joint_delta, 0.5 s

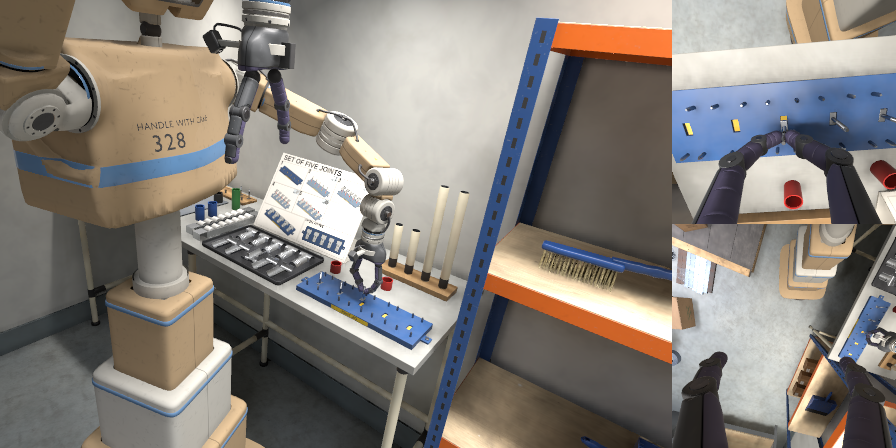R joints 149 12 -121 86 -84 57 61, 364 -188 532, 0 0 -100, 0 100 0, 126, tips 0 -74 146, 0 74 147. L joints 70 22 -97 55 -67 -7 104, 444 274 66, -1 0 -100, -95 32 1, 1, tips 0 9 146, 0 -9 146. Torso joints 689. Base. Camera 651 -714 670, -27 88 -39, 94 34 10

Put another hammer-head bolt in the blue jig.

L493497498493509498496499t500493497i500510495 B500500500
